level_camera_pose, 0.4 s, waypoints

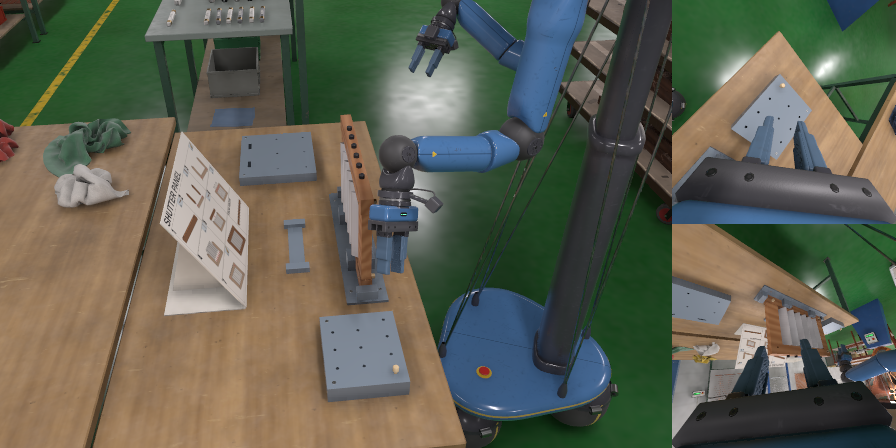R 232 640 1634, -45 68 -58, 79 0 -61, 45. L 94 761 901, -7 85 -52, -73 -40 -55, 30. Base. Camera 982, -1 59 81, 100 2 0
R558660658455568442579500439045 L523690475493585448427460445030 B500500500

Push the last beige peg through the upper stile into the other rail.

L524711453512577437408485464030
